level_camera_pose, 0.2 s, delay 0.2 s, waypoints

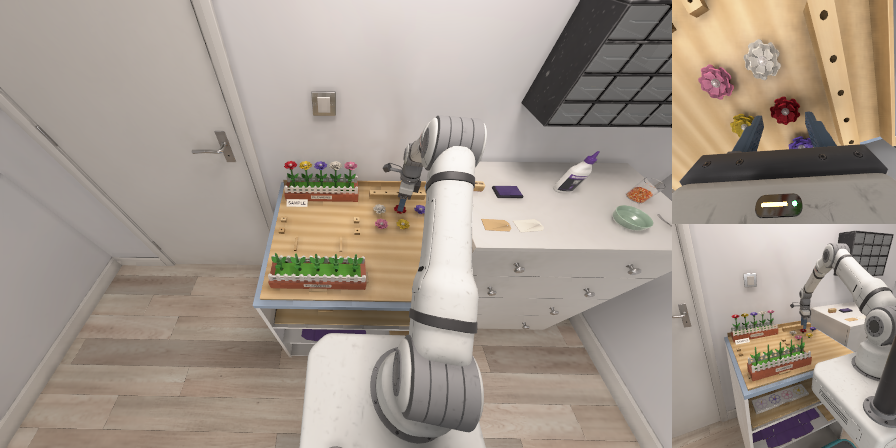R 265 718 694, 0 100 0, 32 1 95, 60. Base. Head 2 51. Camera 793, 0 78 63, 100 0 0
R566679423500600500532501595060 B500500500 E500500

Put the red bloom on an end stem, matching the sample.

R567682424500600500534500594060 E499500
